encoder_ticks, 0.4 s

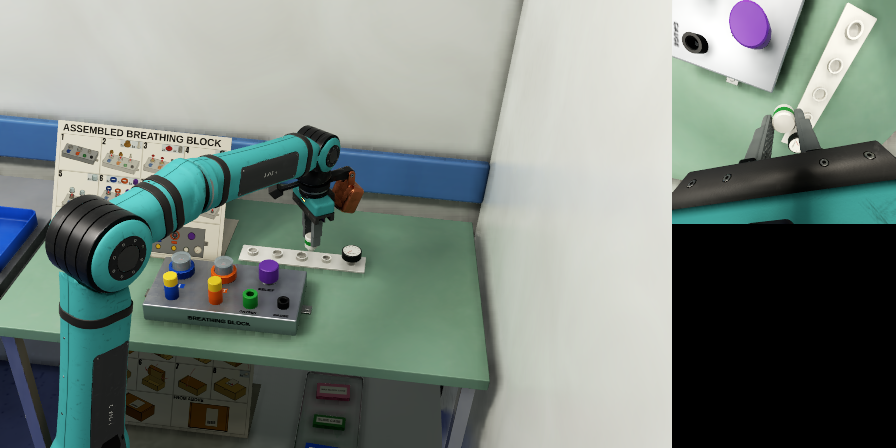R joints 44 6 96 0 77 27, 538 -455 925, 1 0 -100, 94 33 1, 29. Base. Camera -713 -251 1845, 80 -17 -57, -16 -98 5
2545,2120,3142,2052,2926,2356,29,0,0,2048

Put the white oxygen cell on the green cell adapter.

2549,1990,3271,2053,2928,2277,24,0,0,2048
